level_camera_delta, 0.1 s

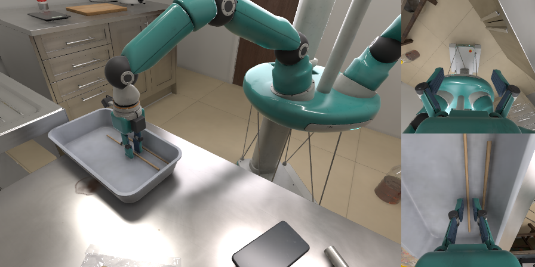R -165 446 491, 0 100 0, 60 0 80, 19. L 551 186 448, 0 100 0, -98 0 -20, 96. Camera 465, 4 61 79, 100 -6 0

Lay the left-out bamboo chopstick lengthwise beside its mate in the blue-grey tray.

R500481501
